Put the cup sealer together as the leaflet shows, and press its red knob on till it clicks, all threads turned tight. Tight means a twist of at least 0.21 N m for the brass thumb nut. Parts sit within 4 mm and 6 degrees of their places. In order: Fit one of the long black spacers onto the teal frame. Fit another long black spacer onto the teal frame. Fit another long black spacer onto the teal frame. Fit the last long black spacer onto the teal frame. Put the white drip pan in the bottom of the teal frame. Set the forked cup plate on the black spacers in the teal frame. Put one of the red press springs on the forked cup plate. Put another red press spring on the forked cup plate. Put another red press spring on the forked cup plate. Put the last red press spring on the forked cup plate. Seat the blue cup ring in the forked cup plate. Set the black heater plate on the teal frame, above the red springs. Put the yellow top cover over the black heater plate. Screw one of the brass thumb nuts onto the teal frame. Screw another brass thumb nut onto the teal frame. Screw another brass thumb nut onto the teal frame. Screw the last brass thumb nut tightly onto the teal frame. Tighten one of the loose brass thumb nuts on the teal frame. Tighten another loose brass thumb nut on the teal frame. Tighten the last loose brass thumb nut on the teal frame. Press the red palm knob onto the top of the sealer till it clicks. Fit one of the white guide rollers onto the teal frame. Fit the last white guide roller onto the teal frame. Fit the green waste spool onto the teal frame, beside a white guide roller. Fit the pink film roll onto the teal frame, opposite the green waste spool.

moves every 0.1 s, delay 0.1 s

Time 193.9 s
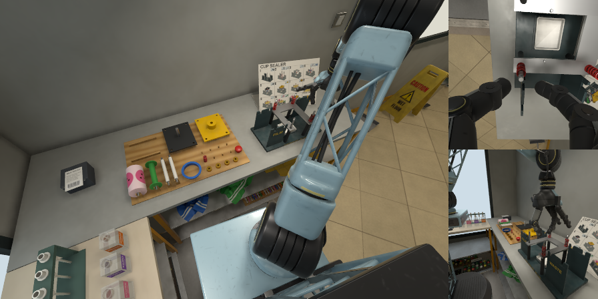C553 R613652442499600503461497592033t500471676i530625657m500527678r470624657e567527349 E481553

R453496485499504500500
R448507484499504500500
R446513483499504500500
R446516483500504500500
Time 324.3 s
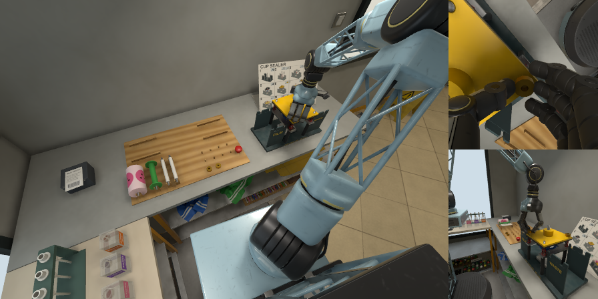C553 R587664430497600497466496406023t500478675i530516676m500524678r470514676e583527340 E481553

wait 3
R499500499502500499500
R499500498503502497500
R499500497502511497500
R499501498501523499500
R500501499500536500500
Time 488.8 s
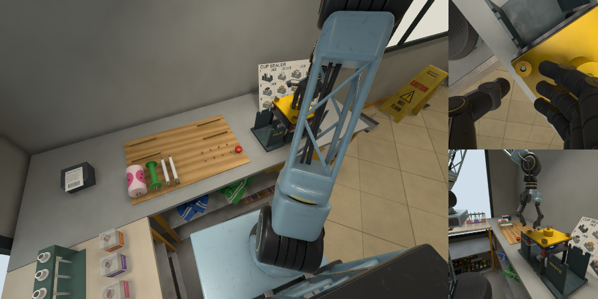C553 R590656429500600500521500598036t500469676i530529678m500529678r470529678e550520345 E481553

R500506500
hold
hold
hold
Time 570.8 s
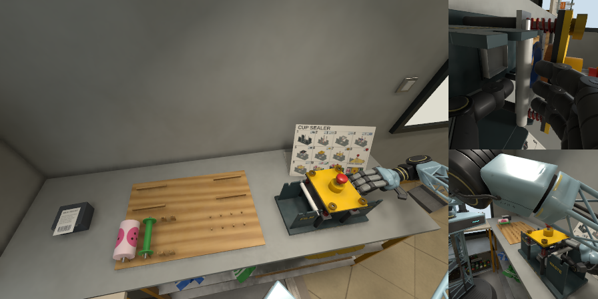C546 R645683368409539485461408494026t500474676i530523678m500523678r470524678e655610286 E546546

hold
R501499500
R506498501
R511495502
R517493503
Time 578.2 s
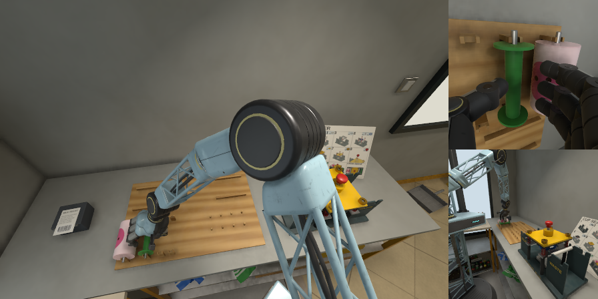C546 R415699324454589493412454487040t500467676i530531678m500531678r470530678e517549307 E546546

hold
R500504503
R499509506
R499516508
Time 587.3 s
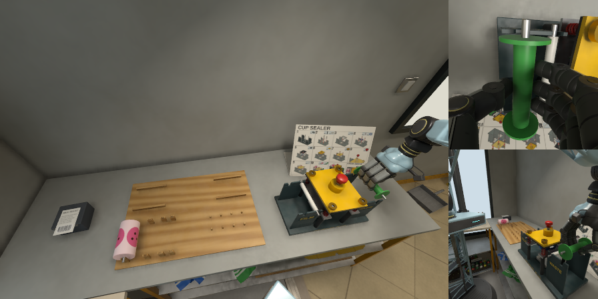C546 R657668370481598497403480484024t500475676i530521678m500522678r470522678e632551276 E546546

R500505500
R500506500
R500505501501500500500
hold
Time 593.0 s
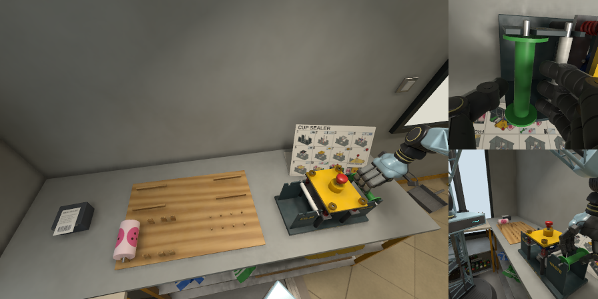C546 R659674371481598499403481484040t500467676i530530678m500530678r470531678e633552277 E546546

R502493500
hold
hold
hold
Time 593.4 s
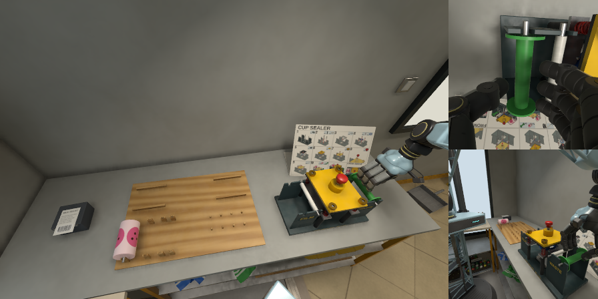C546 R659671371481598498403481485040t500467676i530530678m500530678r470531678e633552276 E546546

R500495500
R500488500
R500477500
R500468500
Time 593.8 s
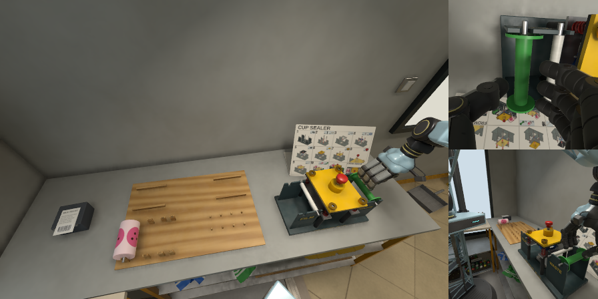C546 R659666371481598499403481485040t500467676i530530678m500530678r470531678e632550275 E546546

R500462500
R500462500
R501467500
R501474500
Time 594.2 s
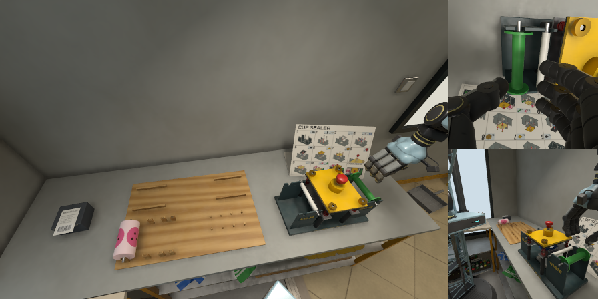C546 R659651371481598499403481484040t500467676i530530678m500530678r470531678e628545272 E546546

R500482500
R500489500
R500495500
hold
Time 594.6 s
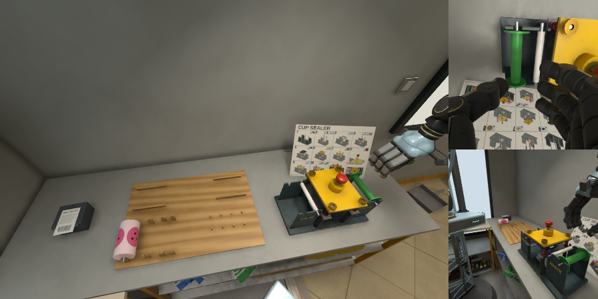C546 R659646371481598499403481484040t500467676i530530678m500530678r470531678e627543272 E546546

hold
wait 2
B500500501
B500500507
B500500520
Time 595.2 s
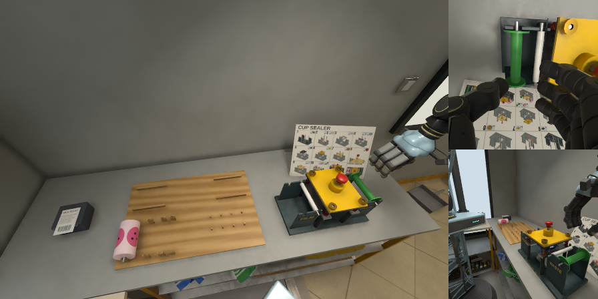C546 R659646371480598498403480484040t500467676i530530678m500530678r470531678e627543272 E546546

R498500501 B500500535
B500500548
R498500501 B500500558
R499500500 B500500567
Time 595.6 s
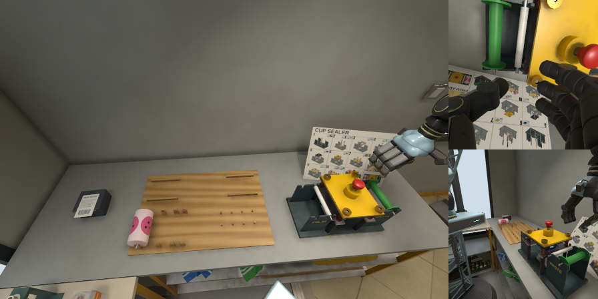C546 R659646371480598499403480484040t500467676i530530678m500530678r470531678e627543272 E546546

B500500572
R498500501 B500500573
B500500571
B500500566
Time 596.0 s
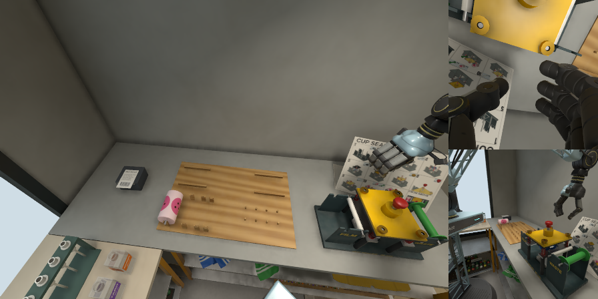C546 R658646371480598498403480484040t500467676i530530678m500530678r470531678e627543272 E546546

R501499499 B500500558
B500500548
R502500499 B500500535
R502500499 B500500520
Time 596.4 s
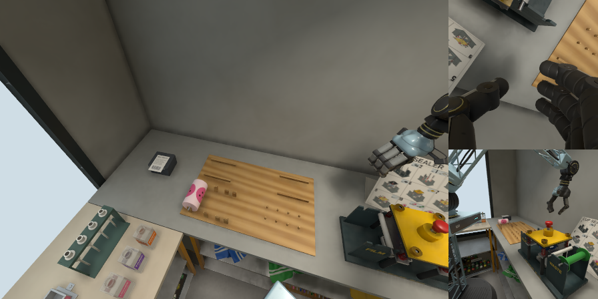C546 R659646371481598498403481484040t500467676i530530678m500530678r470531678e627543272 E546546

R502500498500500501500
R502500498
R501500499
hold
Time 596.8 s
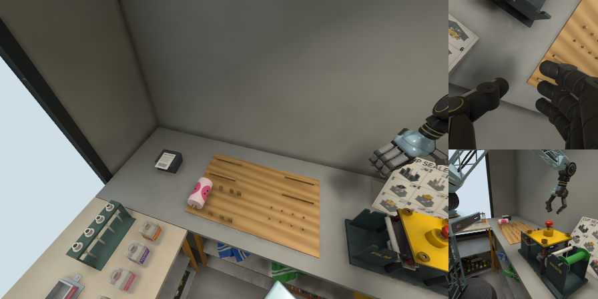C546 R659646371480598498403480484040t500467676i530530678m500530678r470531678e627544272 E546546

hold
hold
E499500
E484500
E455500
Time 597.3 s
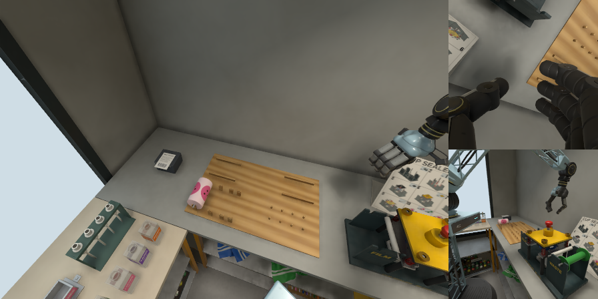C546 R658646372480598498403480483040t500467676i530530678m500530678r470531678e627544273 E545546

E420500
E393500
E384500
E396500
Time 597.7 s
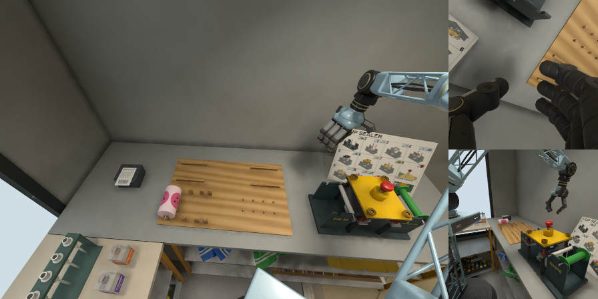C546 R596646421482598491416480450040t500467676i530530678m500530678r470531678e603544318 E524546

E427500
hold
hold
hold
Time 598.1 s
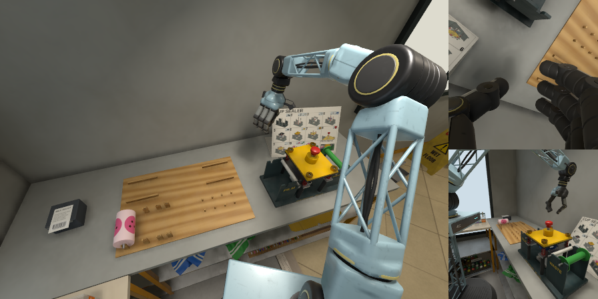C546 R546646440485598487431480430040t500467676i530530678m500530678r470531678e579544342 E510546

hold
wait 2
R500493500
R499487499t500498500i500502500m500502500r500501500
R493483495500501500500t500495500i500505500m500505500r500505500
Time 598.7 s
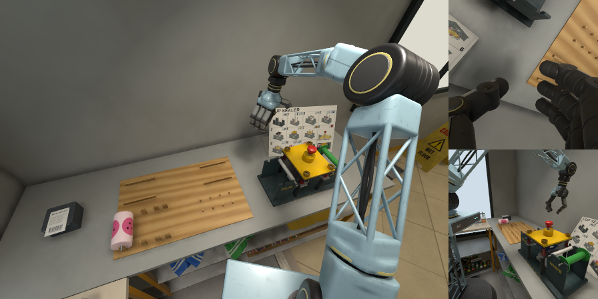C546 R545644440485598487431480430040t500467676i530530678m500530678r470531678e578543341 E510546

R486486490t500492500i500509500m500509500r500508500
R474494482500502499500t500489500i500511499m500511499r500511500
R464504475500503499500t500488500i500511499m500511499r500511500
R458510471500504499500t500488500i500511500m500511500r500512500
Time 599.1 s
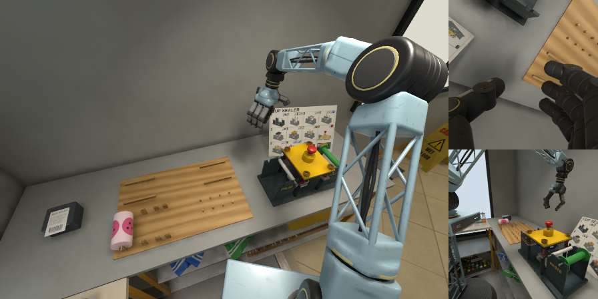C546 R537641435485598487430480432058t500459676i530540678m500540678r470540678e574537337 E510546

R456511469500504499500t500488500i500511500m500511500r500512500
R455511468500504500500t500488500i500512500m500512500r500511500
R454511468500504500500i500508500m500508500r500508500
R454512468500504500500
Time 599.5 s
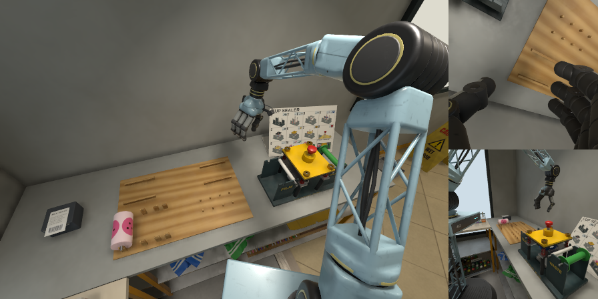C546 R519645423486598488426481436085t500445676i530554678m500554678r470554678e567531332 E510546

R454512469500504499500
R454512468500504499500
R454511468500504499500
R455512468500504500500
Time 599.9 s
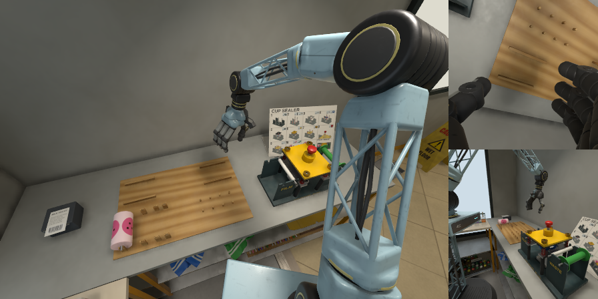C546 R500651410486599489421483441091t500442676i530556678m500556678r470556678e558527328 E510546

R455512468500504500500
R455512468500504500500
R454511468500504500500
R454511468500504500500
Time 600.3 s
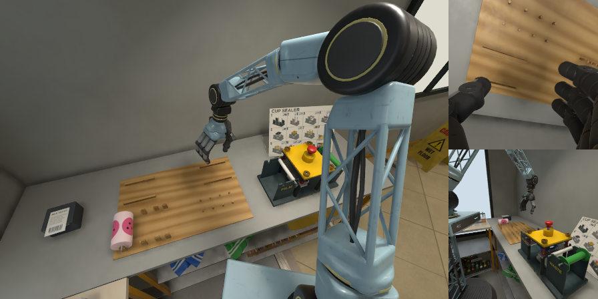C546 R481656397487599490418484445091t500442676i530556678m500556678r470556678e549525326 E510546

R455512468500504500500
R454512469501504500500
R454512469501504499500
R454511468500503499500
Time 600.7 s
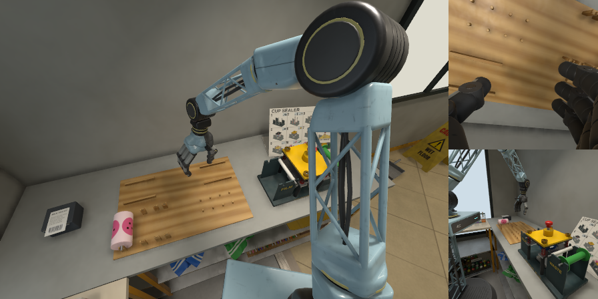C546 R462661384487599492415485450091t500442676i530556678m500556678r470556678e537525324 E510546

R454512468500503500500
R455512468500504500500
R455512468500504500500
R454512468501504500500
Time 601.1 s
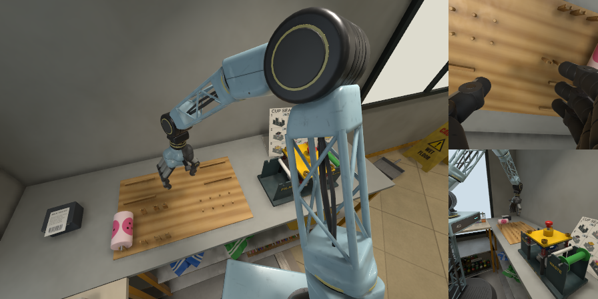C546 R443666371488599493412486455091t500442676i530556678m500556678r470556678e525527324 E510546

R454512468501504500500
R455511468500504500500
R455512468500504500500
R454512469501504500500
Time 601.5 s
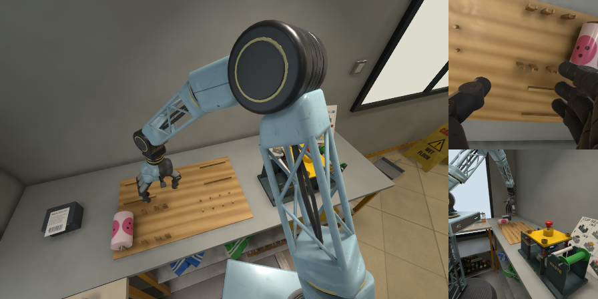C546 R424671358488599494409486460091t500442676i530556678m500556678r470556678e511530322 E510546

R454512468501504500500
R455512468501504500500
R455511469500504500500
R455512469500504500500
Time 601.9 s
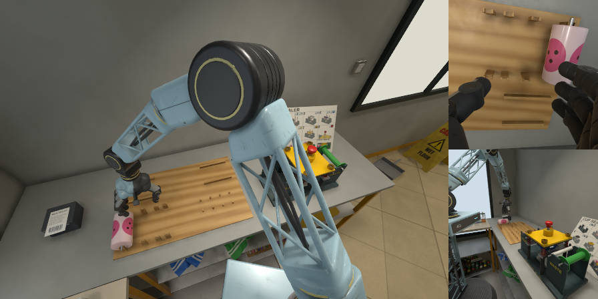C546 R405676345489599495407488466091t500442676i530556678m500556678r470556678e496536318 E510546

R456512470501504500500
R463514473501503500500
R471516479501503501500
R483521488
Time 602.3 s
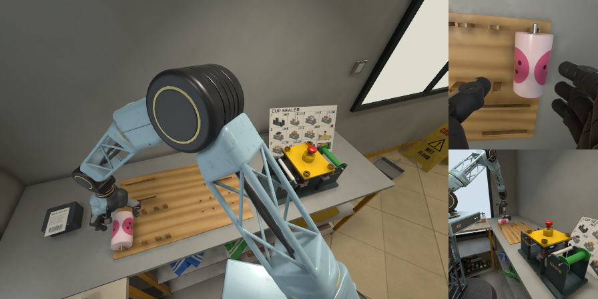C546 R388681333489599496405489471091t500442676i530556678m500556678r470556678e482542314 E510546

R492525494
R498521498500500500500
R500514499
hold
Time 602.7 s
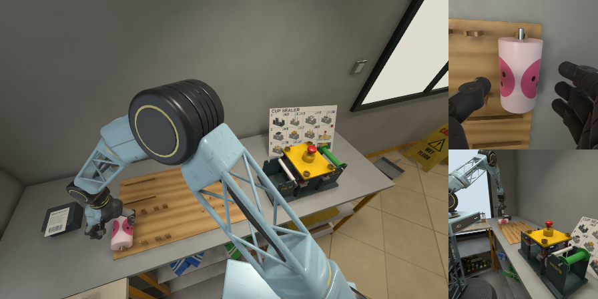C546 R385690331489599496405489472091t500442676i530556678m500556678r470556678e478547314 E510546

R501501500
hold
hold
R500505502
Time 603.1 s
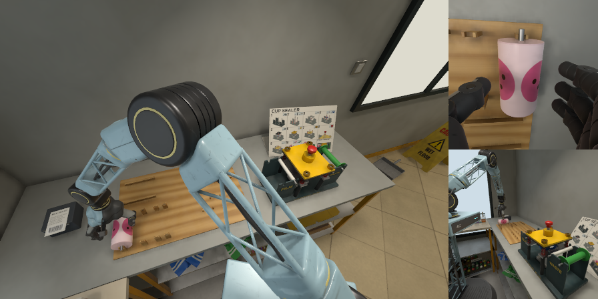C546 R385691331489599497405488472091t500442676i530556678m500556678r470556678e477547314 E510546

R499512503
R498521505
R498526506
R499527505500500501500
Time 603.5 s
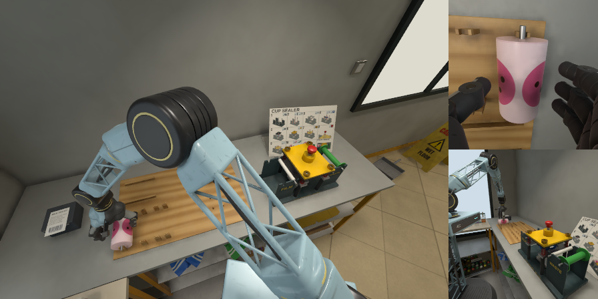C546 R384699333489599497405489472091t500442676i530556678m500556678r470557678e474552317 E510546

R500524503
R500518501
R500511500e493506498
R500505500
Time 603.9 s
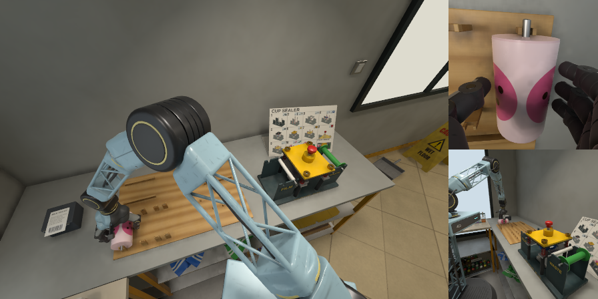C546 R384707334488599496405488472091t500442676i530556678m500556678r470556678e471556318 E510546

hold
R501500500
Rt500502500i500498500m500498500r500498500
Rt500505500i500495500m500495500r500495500
Rt500509500i500491500m500491500r500491500
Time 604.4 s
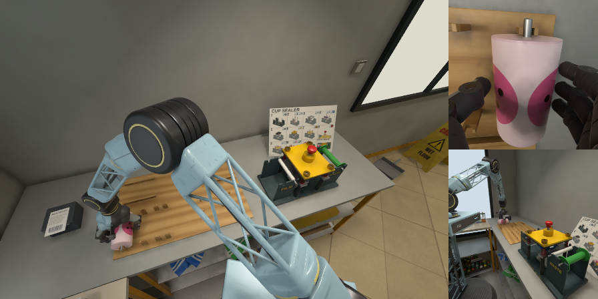C546 R384707334488599497405488472089t500442676i530555678m500555678r470556678e471556318 E510546

Rt500511500i500489500m500489500r500489500
Rt500512500i500489500m500489500r500489500
Rt500500499i500499500m500499500r500499500
Rt500505500i500499500m500499500r500499500
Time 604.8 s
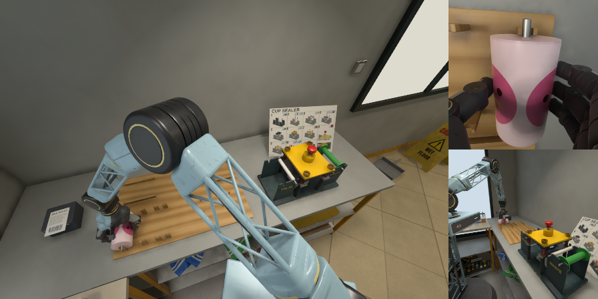C546 R384707334488599497405488472076t500448676i530548678m500548678r470548678e471556318 E510546

Rt500512499i500496500m500496500r500497500
Rt500516498i500494499m500494499r500494499
Ri500493499m500493499r500493499
Rt500515498i500491499m500491499r500491499
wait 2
R500493500
R500485500
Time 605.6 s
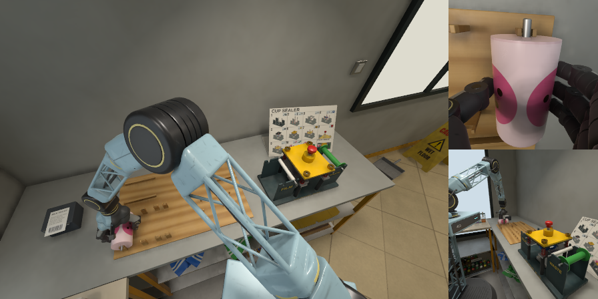C546 R384707334488599496405488472074t500450676i530548678m500548678r470548678e471556318 E510546

R501472500
R504463501
R514463505501500499500
R525471509501500497500
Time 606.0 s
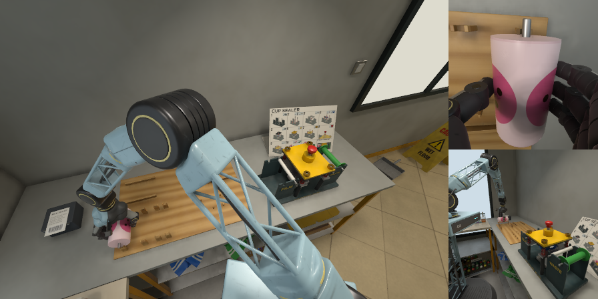C546 R386695334488599497405488472074t500450676i530548678m500548678r470548678e477549316 E510546

R538480513501500496500
R546484516501500495500
R552486518501500495500
R552486517501500494500
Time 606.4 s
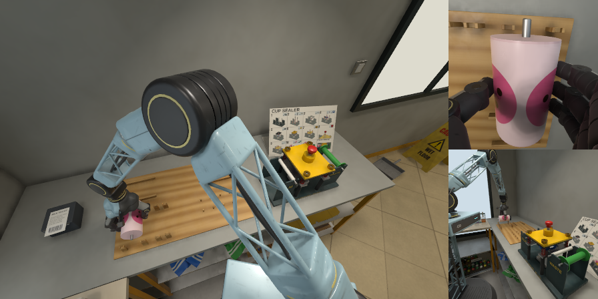C546 R404689340494600499404494471074t500450676i530548678m500548678r470548678e487540315 E510546

R553487517502500494500
R552486518502500494500
R552486518501500494500
R552486518501500494500
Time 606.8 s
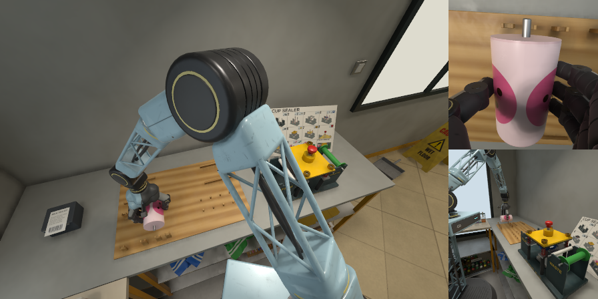C546 R425685348502600501404502471074t500450676i530548678m500548678r470548678e497532314 E510546

R552486517501500494500
R551486517502500494500
R552486518502500494500
R552487518502500494500
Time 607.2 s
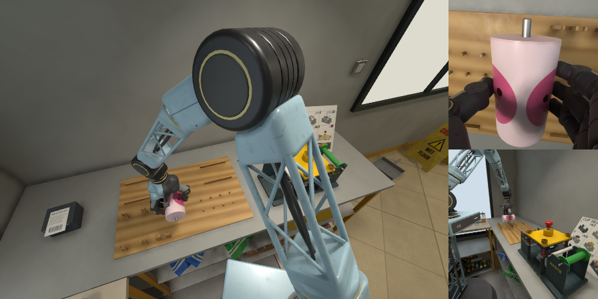C546 R447680355509600503405510471074t500450676i530548678m500548678r470548678e507526312 E510546

R552486517501500495500
R552486517501500495500
R552486518502500494500
R551486518502500494500
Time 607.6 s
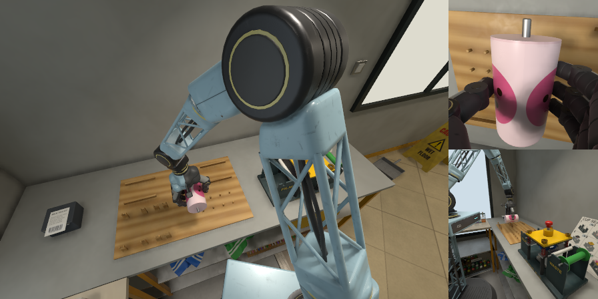C546 R468676362516599505406517471074t500450676i530548678m500548678r470548678e516521310 E510546

R551487516502500494500
R552487517502500494500
R552487517501500494500
R551486518502500494500
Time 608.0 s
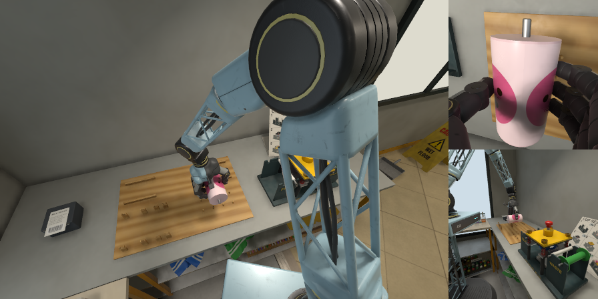C546 R490671369524597507407525472074t500450676i530548678m500548678r470548678e524518307 E510546

R551487518502500494500
R551486517502500494500
R551486517502500494500
R551487517502500495500
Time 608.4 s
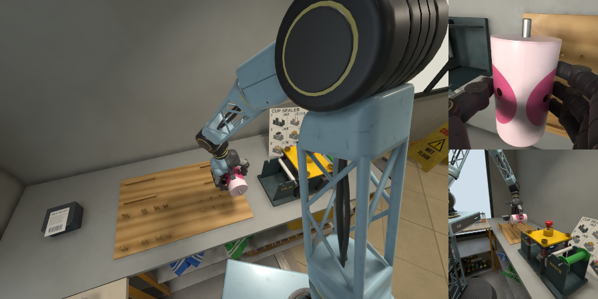C546 R511667377531595510409532472074t500450676i530548678m500548678r470548678e530515305 E510546

R551487517502500495500e511497496
R551487517501500494500e509497497
R551487517501499494500e509498498
R551487517502500494500
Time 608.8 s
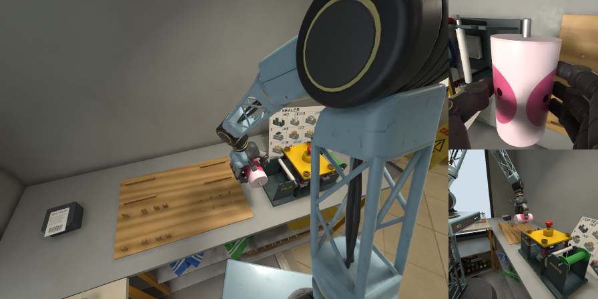C546 R533663384537592511412539472074t500450676i530548678m500548678r470548678e535514304 E510546

R550486517502500494500
R547487516502500495500
R540491514502500496500
R532497510502500496500
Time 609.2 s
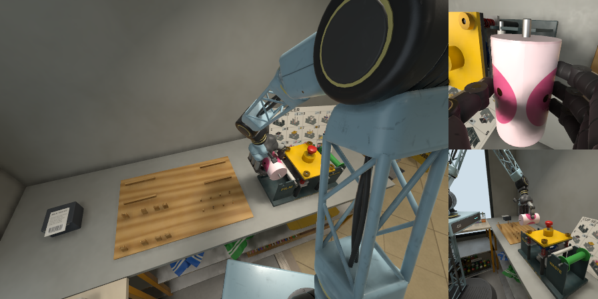C546 R553659390543589513415545474074t500450676i530548678m500548678r470548678e539513304 E510546

R520507506
R510516503
R504517501
R501511500500500499500
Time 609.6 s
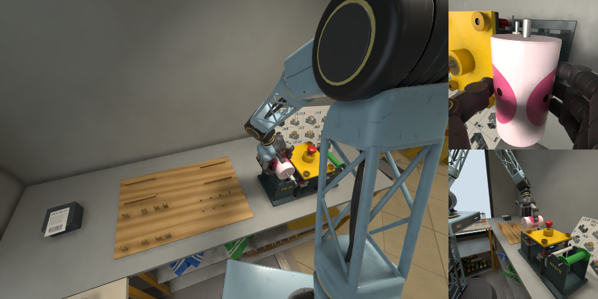C546 R559664392545588514416547474074t500450676i530548678m500548678r470548678e539516309 E510546

R499503499
hold
hold
hold
hold
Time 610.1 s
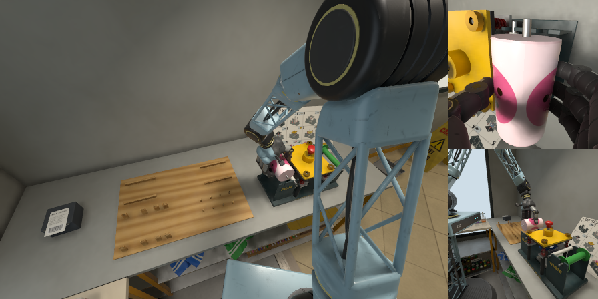C546 R559666392546588514416548474074t500450676i530548678m500548678r470548678e539517310 E510546

hold
R499498500
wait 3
R500495498501500500500
R500493497
